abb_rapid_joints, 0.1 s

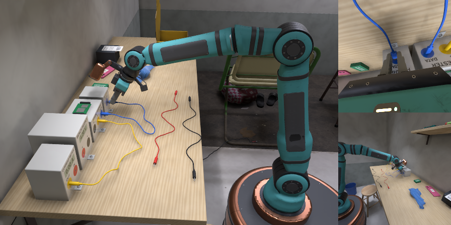R joints -2 8 98 7 44 -14, 845 51 57, 49 11 -86, -21 98 0, 15. Camera 352 983 675, 21 -81 -55, -96 -26 1
MoveAbsJ [-2.3,8.4,97.6,7.2,43.9,-13.6], vmax, fine, tool0;
g_MoveTo 14.6;

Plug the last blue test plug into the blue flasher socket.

MoveAbsJ [-2.5,9.9,96.0,7.1,44.2,-13.4], vmax, fine, tool0;
g_MoveTo 0.0;
